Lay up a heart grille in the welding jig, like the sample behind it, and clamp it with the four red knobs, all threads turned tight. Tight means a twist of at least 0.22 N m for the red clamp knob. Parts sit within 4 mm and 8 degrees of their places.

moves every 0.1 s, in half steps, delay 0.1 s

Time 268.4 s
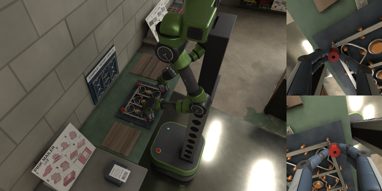C550 R528842548505600496581494442023t500479646i512518647m488519646e607747578 L497842482503600495446506584023t500521646i512481647m488481646e569742434

R500502500500522500500t500501499i500498499m500501500 L500502500500524500500t500480492i500515495m500511496
R500502500500548500500t500512496i500490497m500493497 L500502500500552500500t500477490i500517493m500514494
R500502500500580500500t500520492i500483495m500486494 L500502500500588500500t500477490i500517493m500514494
R500502500500604500500t500521491i500483494m500485494 L503502501500616500500t500475488i500518492m500516493
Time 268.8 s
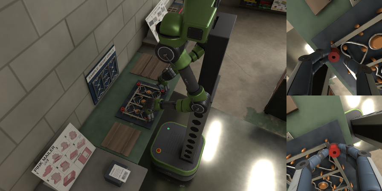C550 R528842548504600495570494429020t500480645i512517646m488517646e606748578 L497842482502600494463507593018t500519645i512484646m488483646e570742436

R502502499500618500500 L503502501502632499500t500473486i500520491m500518492
R502502499499624498500t500521491i500482493m500484494 L502502499502638499500t500472486i500521491m500519492
R502502499499626498500t500520491i500483493m500485494 L502500499502638499500
R502502499499626498500t500523490i500481492m500483493 L501500497500638500500
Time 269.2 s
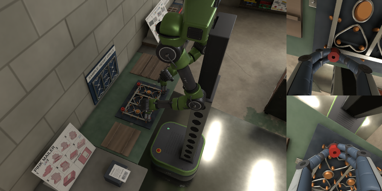C550 R529842548500600493507493401018t500481644i512517646m488517646e600751574 L498842482497600494538507592017t500518644i512483646m488483646e566746445

R502502499501624497500t500525488i500478491m500481492 L501500497499638498500
R502502499501624497500t500526487i500477490m500480491 L501502497499640498500
R504502498499624498500t500521491i500481493m500484494 L501502497499640498500
R504502498499626498500t500518493i500484494m500486495 L499500498499638498500
